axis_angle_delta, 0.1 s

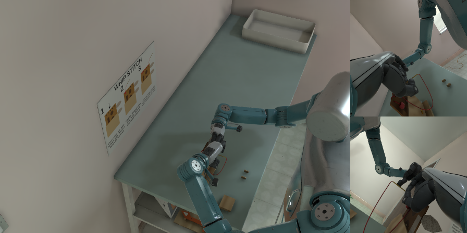R 456 -74 176, 3 85 -53, 5 53 85, 0, tips 18 39 106, 19 50 108, 7 45 63. L 426 -57 194, -24 -45 -86, 20 84 -50, 16, tips 18 -25 106, 17 -69 107, 6 -44 74. Base. Camera 351 828 1339, 19 -66 -72, -96 -27 0

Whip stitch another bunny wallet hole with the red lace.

right position: 0.2 0.5 -0.6; rotation: -0.15 0.98 0.10 0.6; thumb: 0.0 0.6 -0.3; index: 0.1 -0.6 -0.4; middle: 0.0 0.0 0.0
left position: -0.1 -0.4 0.0; rotation: -0.82 -0.25 0.51 0.1; gripper: 1.6; thumb: 0.0 0.0 0.0; index: 0.0 0.0 0.0; middle: 0.0 0.0 0.0
base: 0.0 0.0 0.0
